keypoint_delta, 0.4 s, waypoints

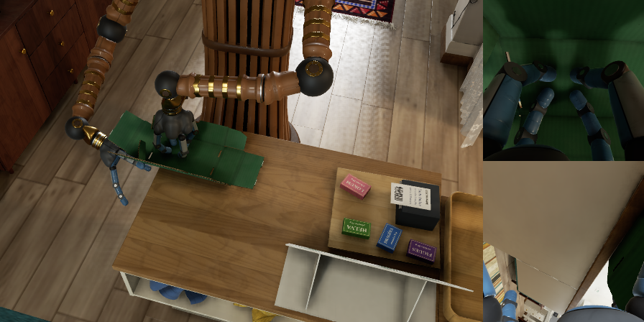R -311 1348 1026, 86 37 -35, 10 -80 -59, 195, tips 0 -137 159, 138 -1 162, 2 141 160, -138 0 162. L -204 1248 1044, -1 100 0, 87 1 49, 35, tips 0 27 178, 28 0 179, 7 -28 179, -27 0 178. Base. Camera 2119, 1 78 62, 100 -1 0

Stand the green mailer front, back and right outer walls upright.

R506517524509482540493530483t500501500i502502498m500501498r500500500 L500517501512499506495500496t500502502i499499501m493492504r498498501
